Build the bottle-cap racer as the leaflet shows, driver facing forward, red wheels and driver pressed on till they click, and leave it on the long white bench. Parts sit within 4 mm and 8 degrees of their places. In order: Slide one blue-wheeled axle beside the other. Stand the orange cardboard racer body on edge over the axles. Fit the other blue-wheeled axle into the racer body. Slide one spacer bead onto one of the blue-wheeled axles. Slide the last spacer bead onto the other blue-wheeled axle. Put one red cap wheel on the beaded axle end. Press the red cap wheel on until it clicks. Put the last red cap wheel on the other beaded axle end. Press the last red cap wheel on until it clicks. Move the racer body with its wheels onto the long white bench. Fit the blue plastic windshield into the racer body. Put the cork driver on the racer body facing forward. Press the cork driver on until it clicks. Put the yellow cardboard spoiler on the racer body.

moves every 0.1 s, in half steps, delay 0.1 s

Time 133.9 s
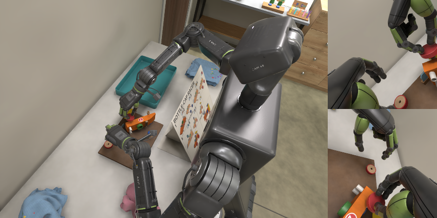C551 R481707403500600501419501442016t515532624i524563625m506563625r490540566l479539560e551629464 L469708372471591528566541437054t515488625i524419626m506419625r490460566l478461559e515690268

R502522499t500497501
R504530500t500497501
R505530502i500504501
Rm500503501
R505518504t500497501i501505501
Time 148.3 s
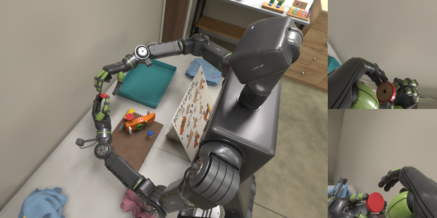C551 R458664400470571436423443471056t515512624i524582626m506582625r490541566l479540559e560643466 L456668395526428564559459430035t515479624i524429625m506429625r490458556l478458551e519697300

R497506490
hold
hold
Rt500505500i499495500m500495500
hold
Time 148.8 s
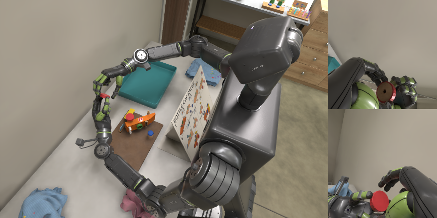C551 R457666398470571436423443471056t515512624i524582626m506582625r490541566l479540559e558645465 L456668395526428564559459430035t515479624i524429625m506429625r490458556l478458551e519697300

Rt500505500i500495500m500495500
Rt500504500i500495500m500495500
Rt500504500i500494500m500495500
Rt500504500i500494500m500495500
Rt500504500i500494500m500499500
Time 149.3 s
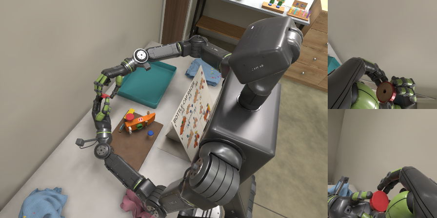C551 R457666398470571436423443471040t515519625i524573626m506575626r490541566l479540559e558645465 L456668395526428564559459430035t515479624i524429625m506429625r490458556l478458551e519697300

Rt500504500i500494500
Rt501506499i500496499m500495499
Rt502520495i499490497m499488496r500500498l500500498
Rt502525492i498487496m499486495r500500497
Rt502524493l501500497
Rt502526493i498486497m500486496r500500497
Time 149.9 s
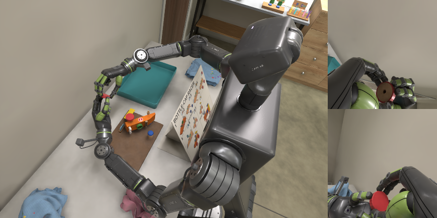C551 R457666398470571436423443471034t515522624i524570625m506572625r490541563l479540558e558645465 L456668395526428564559459430035t514479624i524430625m506429625r490458556l478458551e519697300

Rt502526493r500500497l501501498
Rt502527492i498485496l500500498
Rr500500497l500500498
Rt503528491m500485495l500500498
Rt503529491i498484496r500501497l500501498 Lt502488498i499507498m500507498
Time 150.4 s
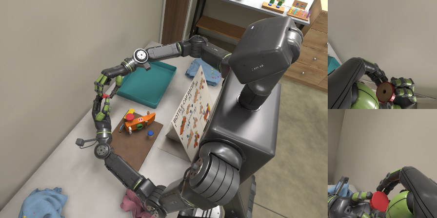C551 R457666398470571436423443471034t515522624i524570626m506572625r490540559l479540554e558645465 L456668395526428564559459430035t514479624i524430625m506429625r490458556l478458551e519697300

Rt503530490i498484495m500484494l500501498 Lt501496500i500503500m500502500
Rr500501498l500501498 Lt500501500i500499500m500499500
Rt503531490i498483495r500501498 Lt500503500i500496500m500497500
Rt503532489m500483494l500501499 Lt500504500i500495500m500495500
Lt501508500i500490500m500490500r500500503l501502502
Rt503533488i497483495r499501500 Lt501506500i500492500m500492500r500501504l500501503
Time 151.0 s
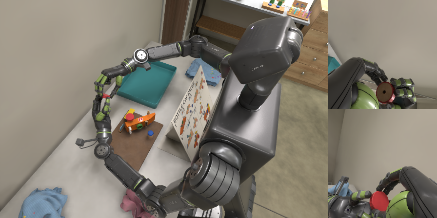C551 R457666398470571436423443471033t515522624i525569625m506572625r490542556l478542551e558645465 L456668395526428564559459430043t514483624i524425625m506425625r490458556l478458551e519697300

Rt504534488i497482495 Lt500503500i500495500r500502507l501502506
Rm499482494 Lm500499500r500500504
Rt504535487 Lr500500504l500500502
L502500495l500500502
L499514485
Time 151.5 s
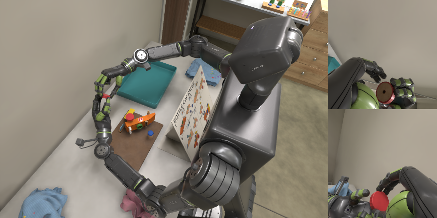C551 R457666398470571436423443471033t515523624i524570626m506572625r490543556l478542551e558645465 L456668395526428564559459430054t515488624i524418625m506418625r490459564l478460557e519697300

R504496500503500501500 L496528472497500504500r500500502
R517494506512494505500 L501530470490500515500l500500501
R532494512521490509500 L511524474484500525500r500501501l500500501
R541496516526488513500 L516520480480500529500r500501501e487494459
R544502514528486517500 L520516482478500530500e484492454
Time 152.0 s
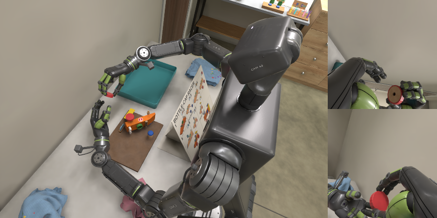C551 R463666401470578445429443459033t515523624i524570626m506572626r490543556l478542551e563642468 L457676389536440572565461435054t515488624i524418625m506419625r490460566l478461559e518697293

R546508513528486519500 L521516484478500530500e489492458
R550512511528488517500t504534488i497481494 L525516486479500532500e494494464
R551516513530488513500 L525514486479500532500
R553520514533488507500e534468516 L525514488478500530500
R555522513533488498500 L525514488480500529500
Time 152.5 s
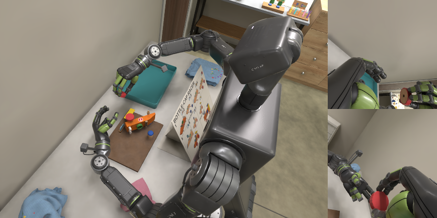C551 R476671406465586464443450435033t515523624i524570626m506572625r490543556l478542551e573637472 L464682386549469581576470442054t515488624i524418625m506419625r490460566l478461559e517695282

R555524513531488490500 L528514489480500529500
R551528513529490482500 L528512489478500530500
R548530512526490477500 L528512489479500532500
R545534512525488475500 L529512491479500532500
R544538510522488474500 L530512493480500529500
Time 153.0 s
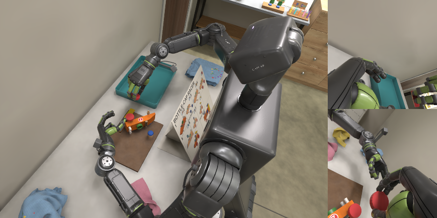C551 R491679410483597485445478420033t515523624i524570626m506572625r490543556l478542551e576630473 L472688383554501584583482447054t515488624i524418625m506419625r490460566l478461559e516692272

R545550512522486474500 L530512493480500529500
R548564512521486477500e490500499 L532512492478500530500
R543576511516490487500e496510497 L532510492478500530500
R534580508511494494500e504520498 L532512492478500530500
R523572505e504522498 L534512495478500530500
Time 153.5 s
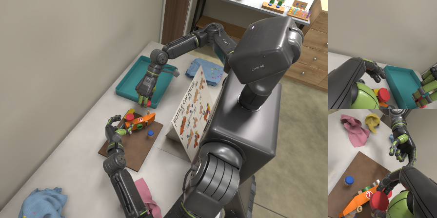C551 R502696414500600500451499413033t515523624i524570626m506572625r490543556l478542551e574631473 L479692382549530582586495450054t515488624i524418625m506419625r490460566l478461559e515689266

R512554500 L532512496479500532500
R504528498 L532512496481500531500
R502508499 L533512493480500529500
L534512495478500530500
L534512495478500530500
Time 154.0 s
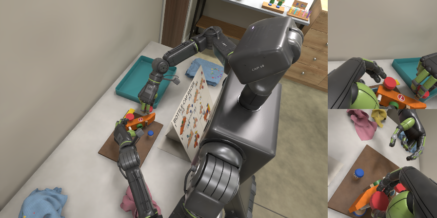C551 R504706415500600501451501413033t515523624i524570626m506572625r490543556l478542551e575635472 L487697380536558573586510449054t515488624i524418625m506419625r490460566l478461559e521691264

L534514495478500530500
L532512496479500532500
L532512496479500532500
L532512496478498530500
L533514498480498529500
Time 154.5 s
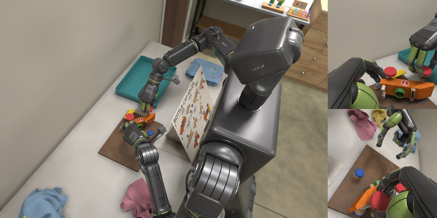C551 R504706415500600501451501413033t515523624i524570626m506572625r490543556l478542551e575635472 L495702379515579559580525446054t515488624i524418625m506419625r490460566l478461559e530695267

L533514498480500529500
L532512496478500530500
L529512498478500530500
L527516499480500529500
L524516498482500526500
